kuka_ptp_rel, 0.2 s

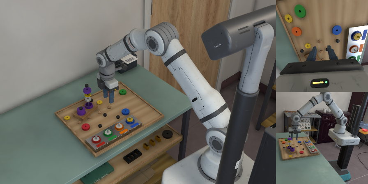R joints -11 45 86 0 49 99, 661 118 85, 0 0 -100, -100 -3 0, 38. Torso joints 500. Base. Camera -476 750 1161, 64 -45 -63, -57 -82 0

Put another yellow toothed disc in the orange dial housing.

PTP_REL {A1 -0.20, A2 5.86, A3 -10.32, A4 -0.65, A5 4.53, A6 8.56}
